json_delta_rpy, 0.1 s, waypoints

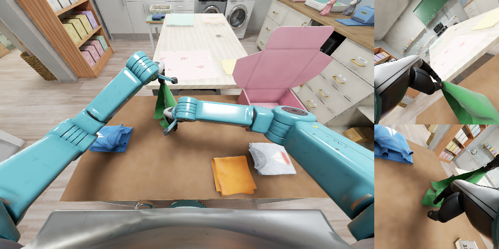R 477 70 878, -1 0 -100, 82 57 -1, 13, tips 15 27 125, 16 66 125, 6 44 74. L 630 110 1015, 31 0 -95, -95 -1 -31, 0, tips 16 -40 123, 16 -54 124, 7 -45 63. Base. Head 0 54. Camera 137 0 1365, 58 0 -81, 0 -100 0

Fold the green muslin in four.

{"right": {"position": {"x": 11.2, "y": 10.9, "z": -4.9}, "rotation": {"roll": 0.2, "pitch": -0.1, "yaw": -0.5}, "thumb": {"thumb_x": -0.2, "thumb_y": 1.4, "thumb_z": 0.0}, "index": {"index_x": -0.1, "index_y": 0.3, "index_z": 0.0}, "middle": {"middle_x": -0.1, "middle_y": -0.4, "middle_z": -0.3}}, "left": {"position": {"x": 0.1, "y": 2.0, "z": 0.5}, "rotation": {"roll": 0.0, "pitch": 1.5, "yaw": 0.0}, "thumb": {"thumb_x": 0.9, "thumb_y": -12.7, "thumb_z": -5.1}, "index": {"index_x": 2.1, "index_y": 12.5, "index_z": -5.1}, "middle": {"middle_x": 0.0, "middle_y": -0.1, "middle_z": 0.0}}, "base": {"forward": -0.4, "left": -0.5, "turn_left": 0.0}, "head": {"pan": -0.2, "tilt": -0.2}}
